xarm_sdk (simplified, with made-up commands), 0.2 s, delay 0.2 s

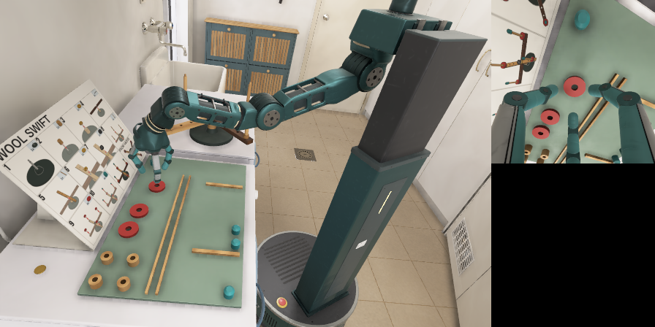R 179 640 72, 0 0 -100, -57 -82 0, 56, tips 0 -36 153, 32 18 152, -31 18 153. Base. Camera -517 777 621, 68 -44 -58, -47 -87 12
arm.set_servo_cartesian([178.6, 639.6, 72.2, 180.0, 0.2, -34.6])
arm.set_gripper_position(322)
arm.move_thumb(0.0, -36.2, 152.6)
arm.move_index(31.6, 18.2, 152.2)
arm.move_middle(-31.3, 18.1, 152.6)
base.move(0.0, 0.0, 0.0)

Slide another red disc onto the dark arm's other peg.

arm.set_servo_cartesian([178.0, 637.9, 57.6, 179.9, 0.2, -34.6])
arm.move_thumb(0.0, -36.1, 152.6)
arm.move_index(31.9, 18.7, 152.3)
arm.move_middle(-31.4, 17.7, 152.7)
